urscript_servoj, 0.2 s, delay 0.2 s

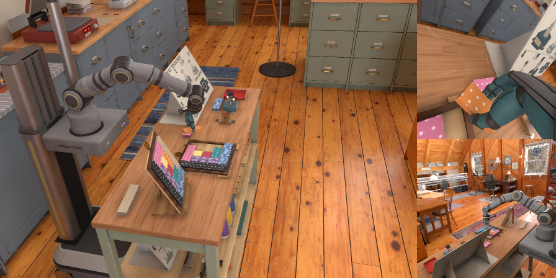R joints 2 54 23 72 7 67 -115, 501 153 860, 10 -15 -98, -56 81 -18, 35, tips 13 14 105, 17 61 105, 4 62 105. Torso joints 549. Base. Camera 982 -1286 1796, -23 80 -55, 97 24 -5
servoj([0.0426, 0.9370, 0.3936, 1.2572, 0.1269, 1.1737, -2.0101])
rq_move(145)
set_thumb([0.013, 0.014, 0.105])
set_index([0.017, 0.061, 0.105])
set_middle([0.004, 0.062, 0.105])
set_torso([0.549])
set_base([0.000, 0.000, 0.0000])

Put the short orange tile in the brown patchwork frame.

servoj([0.0598, 0.9944, 0.3145, 1.1150, 0.1622, 1.1273, -1.8086])
rq_move(192)
set_thumb([0.014, 0.028, 0.101])
set_index([0.017, 0.053, 0.103])
set_middle([0.004, 0.057, 0.104])
